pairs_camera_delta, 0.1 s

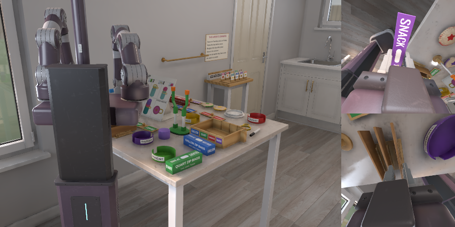R -283 34 1721, 0 95 32, 69 23 -69, 26. L -562 -52 1686, -1 95 31, 51 -26 82, 33. Base. Camera 1555, 0 -95 -32

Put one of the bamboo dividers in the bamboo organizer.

R: position x=+4 y=+17 z=+5 rotation rx=+0.1 ry=-0.1 rz=+0.3 | L: position x=+0 y=+0 z=+0 rotation rx=+0.1 ry=+0.0 rz=+0.0 grip=-3 | base forward=+0 left=+0 turn_left=+0.0
